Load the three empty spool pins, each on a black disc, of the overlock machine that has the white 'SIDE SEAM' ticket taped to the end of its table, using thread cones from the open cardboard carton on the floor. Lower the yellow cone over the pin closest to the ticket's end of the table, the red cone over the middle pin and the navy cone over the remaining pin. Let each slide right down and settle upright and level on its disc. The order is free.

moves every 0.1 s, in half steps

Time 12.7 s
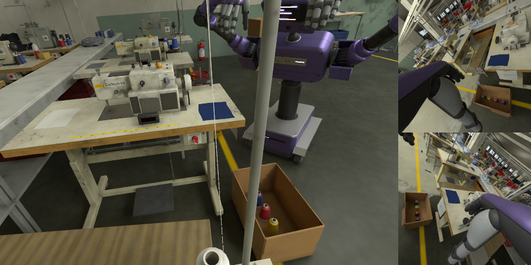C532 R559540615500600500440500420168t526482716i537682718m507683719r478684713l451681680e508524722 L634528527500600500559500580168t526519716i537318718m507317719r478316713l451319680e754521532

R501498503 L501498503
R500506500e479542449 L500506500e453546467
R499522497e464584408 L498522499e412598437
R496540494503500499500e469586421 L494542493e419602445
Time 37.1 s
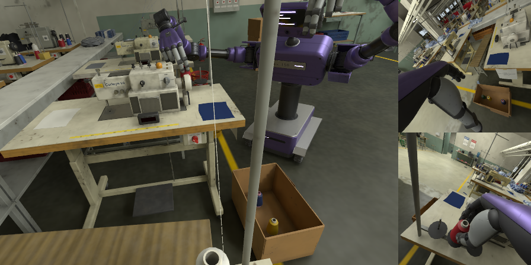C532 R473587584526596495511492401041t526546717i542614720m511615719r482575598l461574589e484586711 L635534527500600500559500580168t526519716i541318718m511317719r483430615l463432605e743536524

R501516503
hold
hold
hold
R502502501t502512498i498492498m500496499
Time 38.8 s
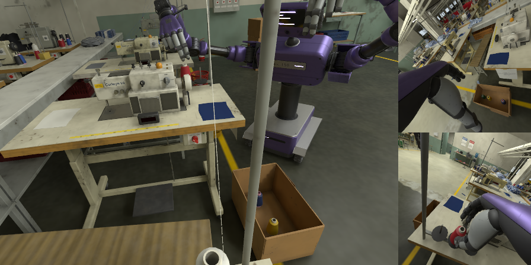C532 R475567591525597493508491401073t526532718i542631720m511632719r483571609l462570599e485577713 L635534527500600500559500580168t526519716i541318718m511317719r483430615l463432605e743536524

R535470600498510505500r500500504l501500503
R540482603498510504500r500500503l500499503e489520585
R547486601501510503500r500499502e495516585
R555492598503508503500r500499502l501499502
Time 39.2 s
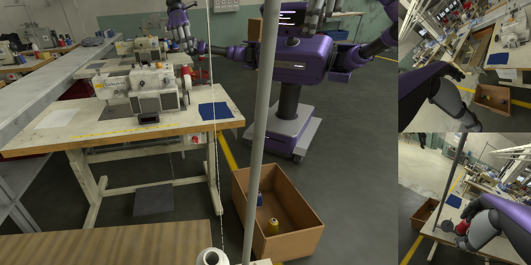C532 R481563610519598489500489401073t526532718i542631720m511632719r483571614l462569603e483580736 L634534527500600500559500580168t526519716i541318718m511317719r483430615l463432605e743536524

R561500594503506503500
R570512585505506502500
R577522577507506503500e505512553
R584534563509504504500e506512546
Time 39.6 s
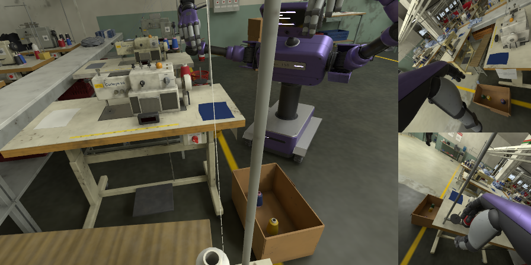C532 R497566631511599488491489401073t526532718i542631720m511632719r483570616l463569604e484584755 L634534527500600500559499580168t526519716i541318718m511317719r483430615l463432605e743536524

R588542549509504504500e505510533
R590552535510502502500
R591558522510502502500
R590562509509502504500
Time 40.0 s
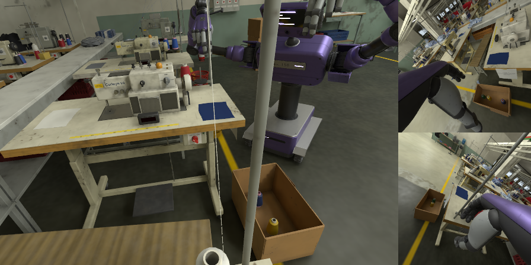C532 R515577640505600492487492401073t526532718i542631720m511632719r483570616l463569604e486586764 L634534527500600500559499580168t526519716i541318718m511317719r483430615l463432605e743536524

R590566494509502504500
R585568476509504504500
R579570465508504506500e487494435
R575568454508506506500e485488424
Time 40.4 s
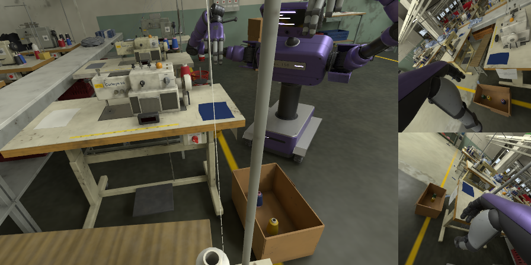C532 R533593636499600497482497402073t526532718i542631720m511632719r483570616l463569604e485585758 L634534527500600500559500580168t526519716i541318718m511317719r483430615l463432605e743536524

R571568448506506507500
R565566441503506508500
R561566435503508508500
R557564429503508508500
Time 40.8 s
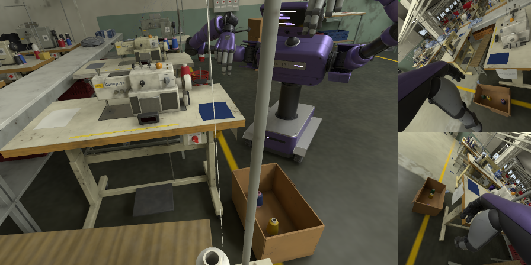C532 R546608623492600501474499403073t526532718i542631720m511632719r483570616l463569604e483581736 L634534527500600500559500580168t526519716i541318718m511317719r483430615l463432605e743536524

R554562427503508508500e505492378
R551562424500508509500
R548560420500508509500
R546560420500508509500
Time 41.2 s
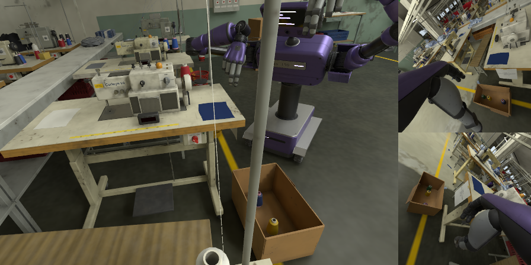C532 R557621607486599506467501406073t526532718i542631720m511632719r483570616l463569604e486577708 L635534527500600500559500580168t526519716i541318718m511317719r483430615l463432605e743536524

R544560419500508509500e531508378
R543556416500508511500e539476397
R539556415500508511500e544480399
R538552414498510510500e548500394
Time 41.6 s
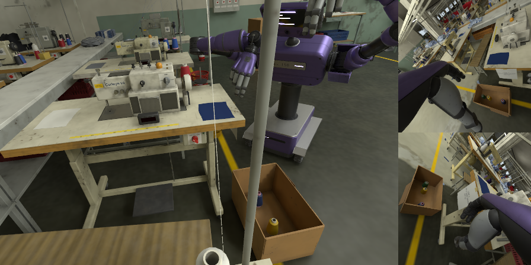C532 R565634589479597511459501409073t526532718i542631720m511632719r483570616l463569604e496571683 L635534527500600500559500580168t526519716i541318718m511317719r483430615l463432605e743536524

R536558413499510508500e553488403
R535556410499508508500e560488408
R537552411496508509500e559514406
R534556412496508509500e559534406
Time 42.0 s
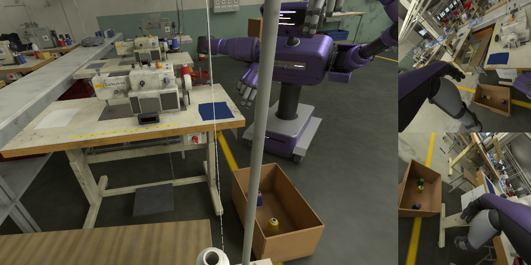C532 R573646570473595517451502413073t526532718i542631720m511632719r483570616l463569604e511568660 L635534527500600500559500580168t526519716i541318718m511317719r483430615l463432605e743536524

R531562413497510507500e562542409
R531560413498510505500e563544416
R532560416496510505500e561548424
R529566419494510504500e561552431
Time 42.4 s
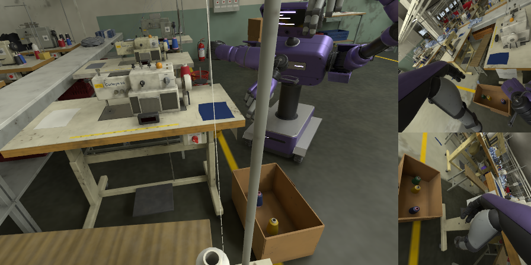C532 R580660551471593523443502418073t526532718i542631720m511632719r483570616l463569604e528574640 L635534527500600500559500580168t526519716i541318718m511317719r483430615l463432605e743535524

R525574422494510504500
R522576425495508502500
R520572428493508501500
R519574432491510500500e550584456
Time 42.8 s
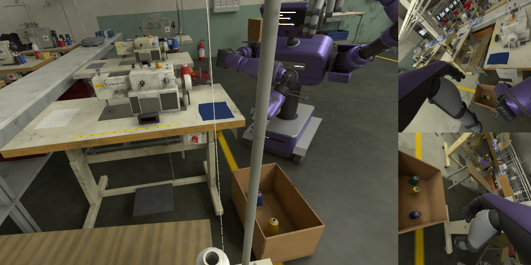C532 R586676535471592527436503424073t526532718i542631720m511632719r483570616l463569604e543585626 L635534527500600500559500580168t526519716i541318718m511317719r483430615l463432605e743536524

R516580433492512499500e550586461
R511588439491512496500e548580466
R510588443489512495500e539590476
R505586450486512496500e531606485
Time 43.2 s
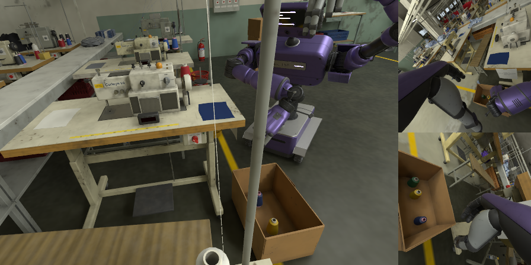C532 R589695521477593530427504431073t526532718i542631720m511632719r483570616l463569604e557601618 L634534527500600500559500581168t526519716i541318718m511317719r483430615l463432605e743536524

R502588455485512494500e526610492
R498596460484512491500e520610500
R496600463482514490500e516616507
R492604473481514489500
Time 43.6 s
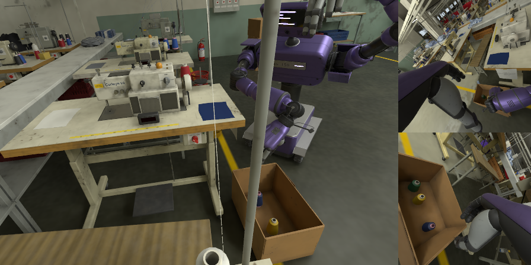C532 R591715511487595527420506440073t526532718i542631720m511632719r483570616l463569604e564623616 L635534527500600500559500580168t526519716i541318718m511317719r483430615l463432605e743536524

R489608480481514489500
R482606486479516489500
R482606492478516486500
R481608498478516486500e484598537
